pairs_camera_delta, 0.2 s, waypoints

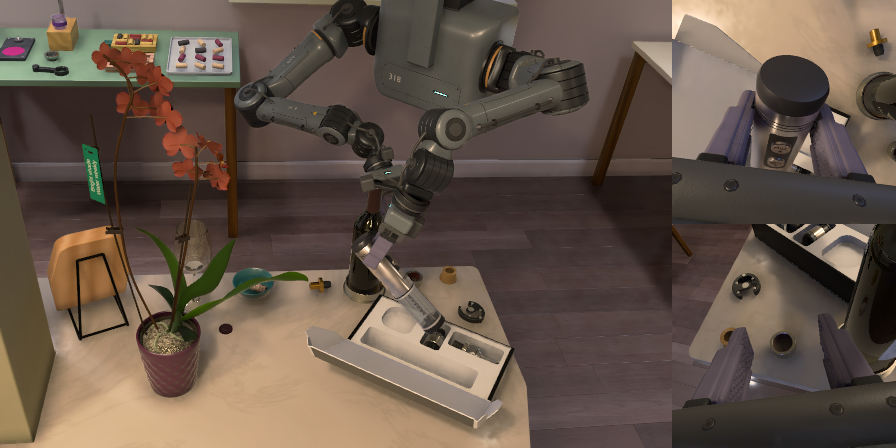R 150 -13 1686, 36 90 -26, -88 23 -42, 58. L 75 58 1413, -45 74 49, 23 -44 87, 48. Base. Camera 1150, 7 -79 -60

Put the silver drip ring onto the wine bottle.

R: position x=+5 y=+42 z=+27 rotation rx=+1.7 ry=-2.5 rz=-1.4 | L: position x=+3 y=+27 z=+9 rotation rx=-2.1 ry=+6.6 rz=-4.8 grip=-18 | base forward=+0 left=+0 turn_left=+0.0
